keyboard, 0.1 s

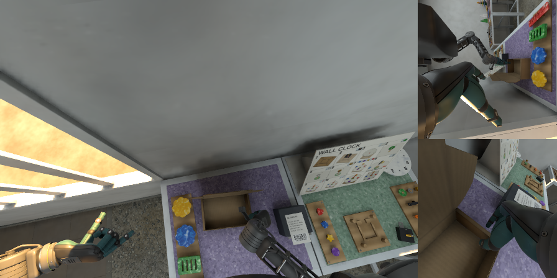R 192 859 -30, -24 97 7, 94 21 27, 20, tips 15 22 124, 15 72 125, 6 43 74, -10 40 66. L -283 597 -49, 42 54 73, -90 15 41, 72, tips 15 12 123, 15 -106 124, 6 -43 75, -10 -40 66. Base. Head -11 69. Camera 911, 0 93 36, 100 0 0

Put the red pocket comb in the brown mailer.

R> r12 x1 L> r12 x1
